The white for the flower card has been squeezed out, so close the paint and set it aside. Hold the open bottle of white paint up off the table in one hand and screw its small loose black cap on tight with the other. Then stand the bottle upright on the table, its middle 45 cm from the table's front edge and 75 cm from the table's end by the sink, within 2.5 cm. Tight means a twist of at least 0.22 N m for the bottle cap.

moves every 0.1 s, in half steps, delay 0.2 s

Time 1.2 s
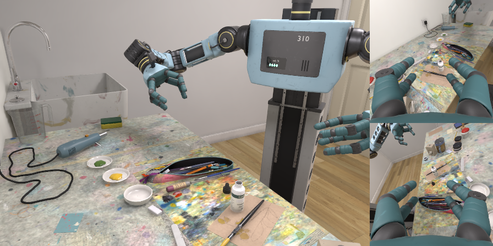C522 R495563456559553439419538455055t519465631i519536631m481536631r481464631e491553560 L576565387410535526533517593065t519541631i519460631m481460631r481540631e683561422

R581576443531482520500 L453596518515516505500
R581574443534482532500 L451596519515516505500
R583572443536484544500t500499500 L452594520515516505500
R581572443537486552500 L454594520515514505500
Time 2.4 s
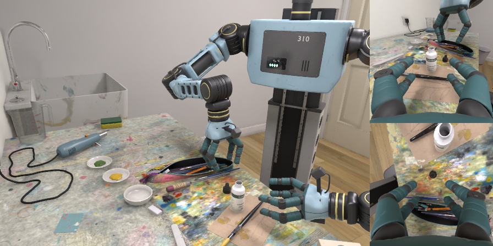C522 R530604431510599496411507455053t519465631i519534631m481534631r481466631e495562505 L554608396416519551552500585067t519542631i519458631m481458631r481542631e650579424

R503518501 L495510504
R501510502501500502500
hold
hold
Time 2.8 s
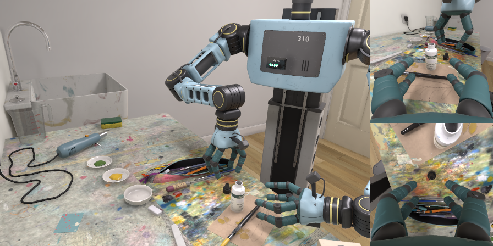C522 R531609431500600500411500455053t519465631i519534631m481534631r481466631e499562500 L553611397416519551552500585067t519542631i519458631m481458631r481542631e647579425

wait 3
R501498504 L501498504
hold
hold
L501498504
hold
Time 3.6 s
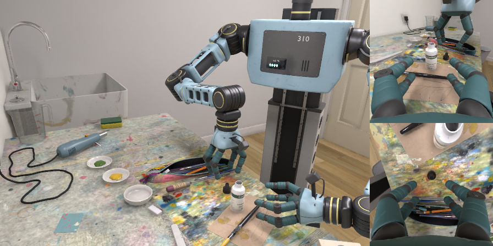C522 R531609431500600500411500455053t519465631i519534631m481534631r481466631e499562500 L553611397416519551552500585067t519542631i519458631m481458631r481542631e647579425

hold
R501500502t500501500i500499500m500499500r500501500 L497498503t500499500i500501500m500501500r500499500
R501510502t500503500i500495500m500495500r500505500e505510502 L486502509t500495500i500505500m500505500r500495500
R501524502t500511498i500483497m500483497r500517497 L473508519
R500538500t500504500i500493499m500493499r500507499 L458514529i500507500m500507500r500493500
R498548501t500499500i500502500m500502500r500498500 L449516534t500488498i500519497m500519497r500481497e465500505
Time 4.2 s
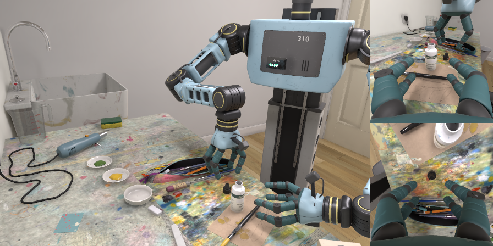C522 R531610431500600500411500455051t519466631i519533631m481533631r481467631e499562500 L552611397416519551552500585064t519540631i519459631m481459631r481541631e647580425

R499548503498500501500t500496501i500507501m500507501r500493501 L447518535t500499500i500501500m500501500r500499500e461500504
R499542503 L452516531
R501530502 L462516525i500492501m500492501r500508501
R501522502 L473510519
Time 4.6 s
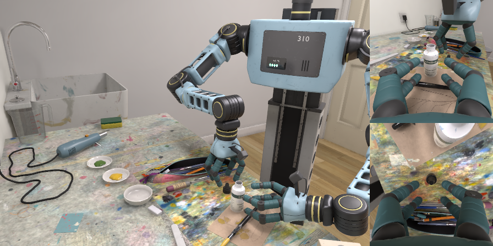C522 R531617431500600500411500455043t519469631i519528631m481528631r481472631e500565501 L544614402416519551552500585043t519531630i519472630m481472630r481528630e642580426

R501514502 L483506513t500501500
L488502509
R501502502 Li500499500r500501500
hold
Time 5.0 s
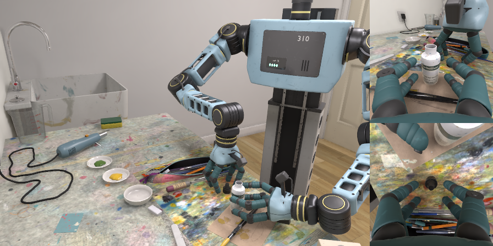C522 R531622431500600500411500455046t519469631i519531631m481531631r481469631e501566502 L539617406416519551552500585055t519536631i519464631m481464631r481536631e638581427

hold
R503500501t500506500i500494500m500494500r500506500 L501500502t500494500i500506500m500506500r500494500
Rt500512500i500488500m500488500r500512500 L499502503t500488500i500512500m500512500r500488500
Rt500512500i500488500m500488500 Lt500488500i500512500m500512500r500488500
R502498499t500512500i500488500m500488500r500512500 Lt500488500i500512500m500512500r500488500
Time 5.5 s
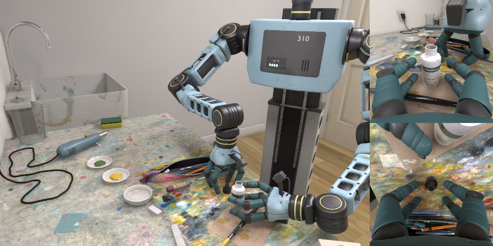C522 R531622431500600500411500455044t519470631i519530631m481530631r481470631e501566502 L538617406416519551552500585054t519535631i519465631m481465631r481535631e637581427

Rt500502499i500497499m500497499r500503499 L501498502t500489500i500512500m500511500r500488500
Rt500508496i500487495m500487495r500513495 Lt500495498i500508498m500508498r500492498
Rt500515493i500476488m500478489r500522489 Lt500489495i500518493m500520492r500481493
Rt500520492i500470485m500473486r500527486 Lt500482491i500529486m500531485r500471486
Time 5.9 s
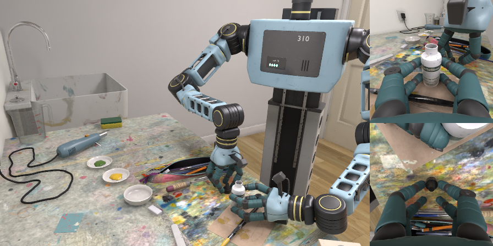C522 R531622431500600500411500455021t519482631i519519631m481517631r481483631e501566501 L537617406416519551552500585027t519521632i519478632m481477632r481523632e636581427

Rm500482490r500518490 Lt500481492i500529486m500531485r500469485
R501496502t500519492m500484491r500516491 L501496502i500527487r500470485
R501476502i500470485 L501478502t500483493
R499448503500496500500 L500456500497498499500
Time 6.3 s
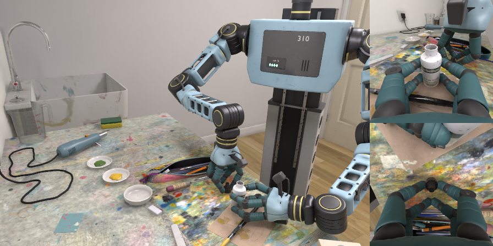C522 R531622431500600500411500455017t519484630i519517630m481505626r481495626e501566501 L537617406416519551552500585023t519519630i519480630m481478631r481521631e637580427

R496410501496482500500 L496428489492486497500
R496382500492466497500e474464495 L491412476485472493500
R493360494488450496500e471454492 L486418463479460491500
R489352489486438497500e473446485 L481436456476454492500
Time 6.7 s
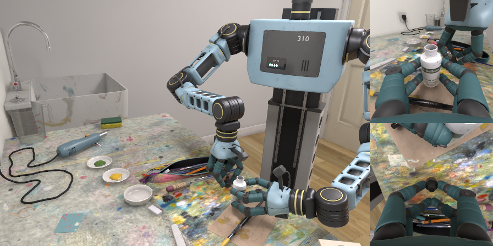C522 R531615431500600499412500453017t519484630i519517630m481505626r481495626e499564501 L537611405415521549550501586022t519519630i519480630m481478631r481521631e640581427

R486352473485430499500e469424475 L481462460472452494500t500481493i500530486m500532485r500469485
R483358455485428499500e476414466 L482478470471454496500
R477382423483428500500 L489488483475462497500
R475414396482428503500 L495492491483472500500e519498499
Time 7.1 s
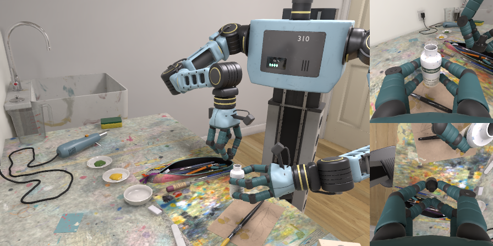C522 R529591428503600491432496427017t519484630i519517630m481505626r481495626e494555500 L534600398408531523528511595022t519519630i519480630m481478631r481521631e650580426

R475456385480430503500
R480490392479434506500 L500498500496494501500
R488514419481444505500
R495526446483456506500
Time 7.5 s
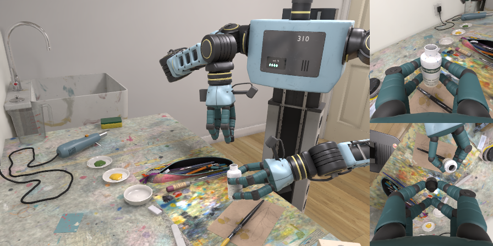C522 R525574413508598484469487406017t519484630i519517630m481505626r481495626e495543490 L532599395406534502510522597022t519519630i519480630m481478631r481521631e654580426

R497524471489470504500
R499518485493484503500
L501498502
hold
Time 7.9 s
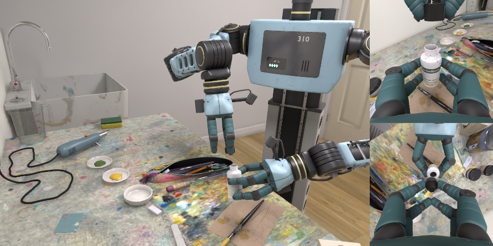C522 R524577401511597478498478402017t519484630i519517630m481505626r481495626e499541485 L532599395406534501509523597022t519519630i519480630m481478631r481521631e654580426

hold
hold
R509504501499500503500
R517508500500502504500
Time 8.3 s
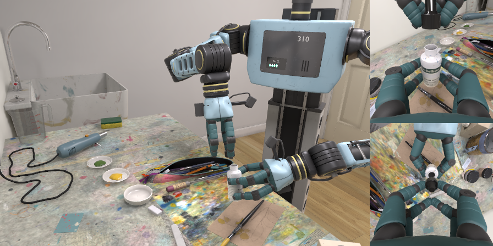C522 R523579400511597477500476403017t519484630i519517630m481505626r481495626e499542485 L532599395406534501510523597022t519519630i519480630m481478631r481521631e654580426

R518516497500502504500
R512522498
R504524499500508500500
R503520501500516496500
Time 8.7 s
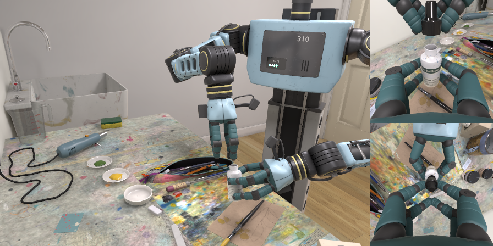C522 R525580399509597476500476403017t519484630i519517630m481505626r481495626e500542485 L532599395406534501510523597022t519519630i519480630m481478631r481521631e654580426

R501514504502526493500
R502510506503534492500
R503506507503538490500
R503506507503538490500
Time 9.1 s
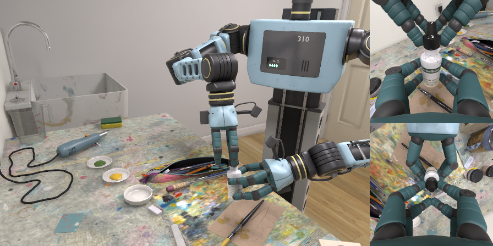C522 R526584399509597476492477403017t519484630i519517630m481505626r481495626e500544485 L532599395406534501510523597022t519519630i519480630m481478631r481521631e654580426

R503506507503538490500
R503506507503538490500
R503506507503538490500
R503506507503534492500
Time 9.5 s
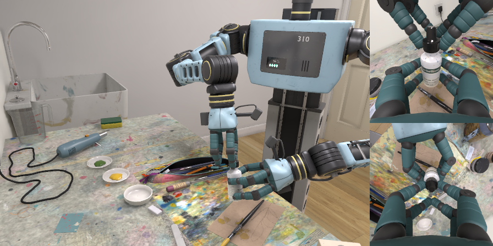C522 R526585400509597476469480407017t519484630i519517630m481505626r481495626e500545485 L532599395406534501510523597022t519519630i519480630m481478631r481521631e654580426

R504506505502526495500
R503506503503518497500
R503504503501510497500t500518493i500469484
hold
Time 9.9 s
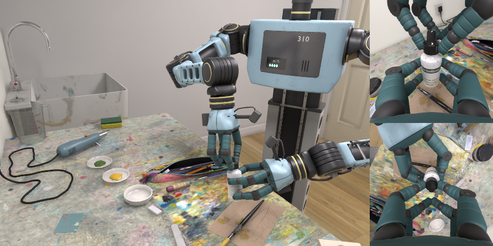C522 R527586400508597476450483415017t519484630i519517630m481505626r481495626e500547486 L532599395406534501510523597022t519519630i519480630m481478631r481521631e654580426

Re506510500
hold
hold
hold
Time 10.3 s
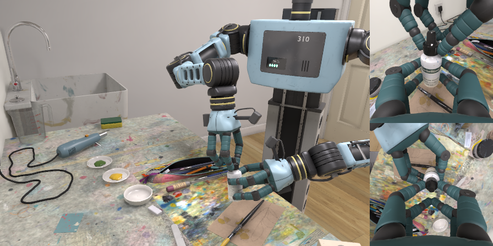C522 R527587400509597476446484418017t519484630i519517630m481505626r481495626e501547486 L532599395406534501510523597022t519519630i519480630m481478631r481521631e654580426

R504502505502522495500
R507502508504550488500
R511502513507582480500
R516504513508604476500
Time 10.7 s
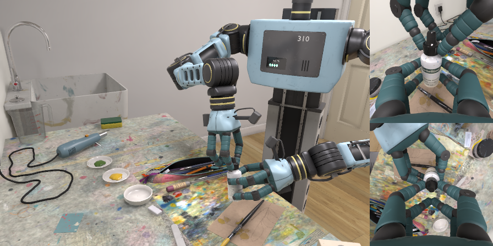C522 R527587400509597476443485419017t519484630i519517630m481505626r481495626e501548486 L532599395406534501510523597022t519519630i519480630m481478631r481521631e654580426

R519502512509618473500
R523502509511624472500e522528496
R523500504510624470500
R524500501510624470500
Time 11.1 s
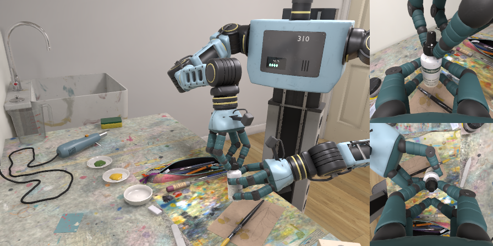C522 R529587402508597475408498461017t519484630i519517630m481505626r481495626e502551487 L532599395406534501510523597022t519519630i519481630m481478631r481521631e654580426

R522500496510624470500
R521498494510626470500
R520498490510626470500e542520480
R517498487510626470500
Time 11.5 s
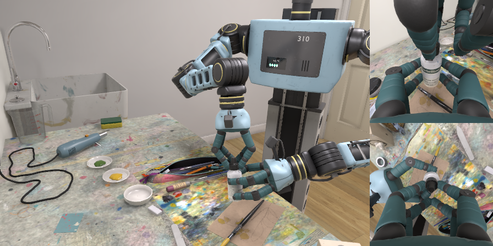C522 R533587402507597476407515533017t519484630i519517630m481505626r481495626e506555486 L532599395406533501510523597022t519519630i519480630m481478631r481521631e654580426

R513498484510624470500e533504479
R509498484510624470500e526498479
R504496481510624470500e518488480
R501496480510626470500e518488480
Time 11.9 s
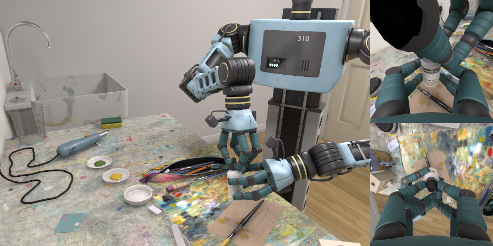C522 R535586400506597476457524587017t519484630i519517630m481505626r481495626e512558483 L532599395406534501510523597022t519519630i519481630m481478631r481521631e654580426

R497496482510626470500e517488483
R494498483510626470500e513488484
R488498485510624470500e512490487
R486500486510624470500e505486490
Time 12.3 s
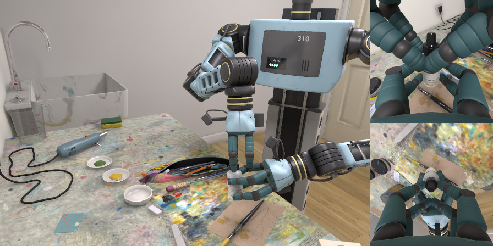C522 R536585396506597478531519593017t519484630i519516630m481505626r481495626e515556479 L532599395406533501510523597022t519519630i519481630m481478631r481521631e654580426

R483500489510624470500
R481502494508626471500
R480502499508626471500e500500500
R479504502508626471500e498502501
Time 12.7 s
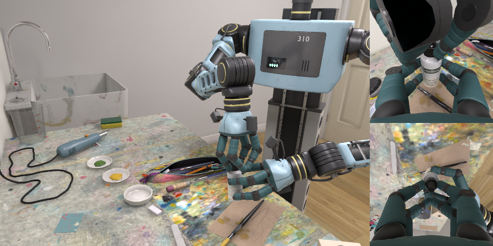C522 R533585394507597479588504548017t519484630i519516630m481505626r481495626e516554477 L532599395406534501510523597022t519519630i519481630m481478631r481521631e654580426

R479504506510626470500e490500506
R480506510510624470500e492506507
R482506513508622471500e497514508
R486506514509614473500e506522510
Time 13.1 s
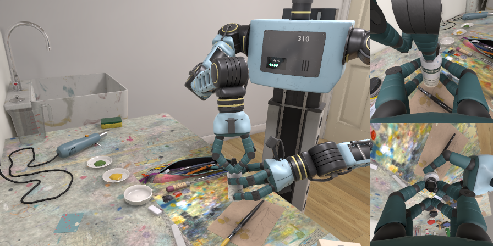C522 R530585393508597478596487475017t518484630i519516630m481505626r481495626e516555478 L532599395406533501510523597022t519519630i519481630m481478631r481521631e654580426

R490506514507592478500
R495504510505564485500
R498504507502534493500
R500502504
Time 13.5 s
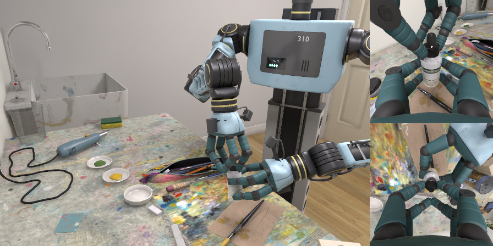C522 R527586395509597478556477421017t518484630i519516630m481505626r481495626e516558480 L532599395406534501510523597022t519519630i519481630m481478631r481521631e654580426

R500502504500504500500
hold
hold
Rt500514495i500477489m500488494r500512494 Lt500480492
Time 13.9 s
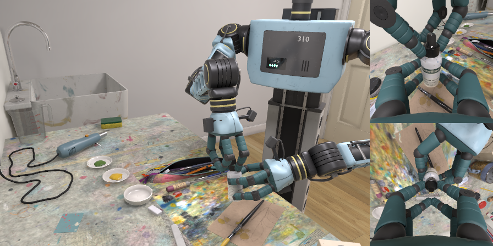C522 R527586396509597477543476413017t518484630i519516630m481505626r481495626e516559480 L532599395406534501510523597022t519519630i519481630m481478631r481521631e654580426

R501500502t500505498i500492497m500496498r500504498
Rt500499500i500501500m500501500r500499500
R501500502500500500500t500497500i500503500m500503500r500497500
Rt500495500i500504500m500505500r500495500
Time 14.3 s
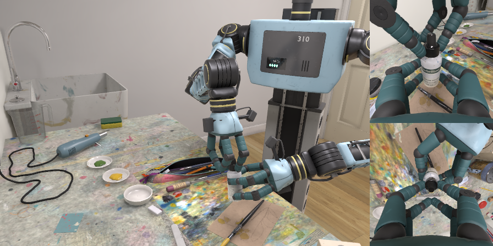C522 R527586396509597477543476413018t518483630i519517630m481506626r481494626e516559480 L532599395406534501510523597022t518519630i519481630m481478631r481521631e654580426

R501500502500496500500t500494500i500505500m500511502r500490502
R503498501498482505500t500496501i500505501m500512504r500488504
R504496499497462510500i500502501m500511504r500489504
R507494495494436517500
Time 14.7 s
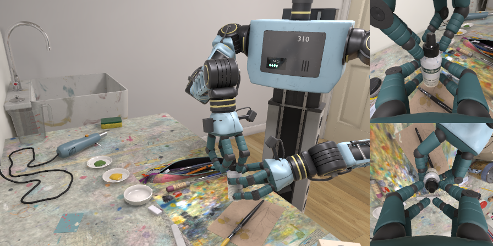C522 R527586396509597478543476413027t518478630i519521630m481511627r481489627e516559480 L532599395406533501509523597022t519519630i519480630m481478631r481521631e654580426

R510494492493414522500m500505501r500495501
R514494492492400524500
R515494494492396524500
R516494496492396524500
